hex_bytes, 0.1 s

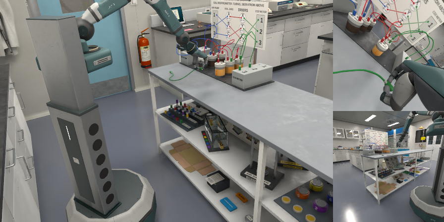R 167 517 1564, 1 100 -5, 93 0 38, 3, tips 19 33 107, 19 57 107, 6 45 63. Base. Camera 1437, -4 44 90, 100 8 0

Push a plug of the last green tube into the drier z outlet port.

7808148A6803801823FFF800800800800800800800800800800800800
